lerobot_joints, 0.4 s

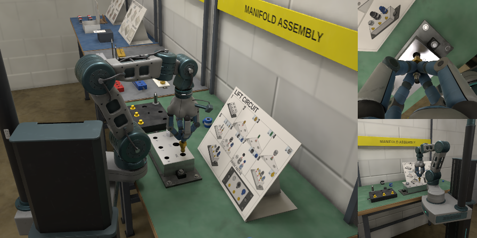R joints 101 -36 -27 130 1 78 -168, 108 -346 1051, 0 0 -100, -20 98 0, 6, tips 0 -13 157, 12 0 157, 0 12 157, -14 0 157. Torso joints 577. Base. Camera -922 -248 1701, 87 -7 -49, -7 -100 1
{"j1.pos": 101.5, "j2.pos": -35.9, "j3.pos": -27.1, "j4.pos": 129.5, "j5.pos": 0.8, "j6.pos": 77.6, "j7.pos": -167.8, "grip.pos": 4, "thumb_x.pos": 0.0, "thumb_y.pos": -13.0, "thumb_z.pos": 156.6, "index_x.pos": 11.7, "index_y.pos": 0.0, "index_z.pos": 156.7, "middle_x.pos": 0.0, "middle_y.pos": 12.4, "middle_z.pos": 156.8, "ring_x.pos": -14.0, "ring_y.pos": 0.0, "ring_z.pos": 157.3, "t1.pos": 576.9, "forward.pos": 0.0, "left.pos": 0.0, "turn_left.pos": 0.0}

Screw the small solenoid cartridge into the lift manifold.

{"j1.pos": 101.4, "j2.pos": -35.9, "j3.pos": -26.6, "j4.pos": 131.0, "j5.pos": 1.0, "j6.pos": 75.6, "j7.pos": -167.7, "grip.pos": 0, "thumb_x.pos": 0.0, "thumb_y.pos": 10.7, "thumb_z.pos": 141.0, "index_x.pos": -21.2, "index_y.pos": -1.0, "index_z.pos": 130.7, "middle_x.pos": -2.0, "middle_y.pos": -21.6, "middle_z.pos": 130.7, "ring_x.pos": 23.0, "ring_y.pos": -1.0, "ring_z.pos": 129.4, "t1.pos": 577.0, "forward.pos": -0.1, "left.pos": 0.0, "turn_left.pos": 0.0}
